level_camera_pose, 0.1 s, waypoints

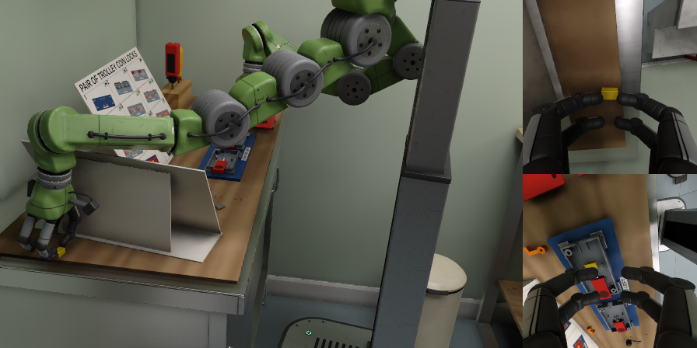R -11 547 1569, -7 99 -15, 93 1 -38, 28, tips 18 -22 130, 18 22 130, -18 22 130, -18 -22 130. L -375 602 934, -16 99 4, -27 0 -96, 16, tips 18 16 132, 18 -17 131, -18 -14 131, -18 14 131. Base. Camera 621, 3 41 91, 100 -6 0
R497637642493599485593501462028t500500500i500500500m500500500r500500500 L406651483484599504473500404016t500500500i500500500m500500500r500500500 B500500500

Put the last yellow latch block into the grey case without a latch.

Rt500499501i500501500m500499500 L406651483485599504472500404020t500502498i500500498m500498499r500501499
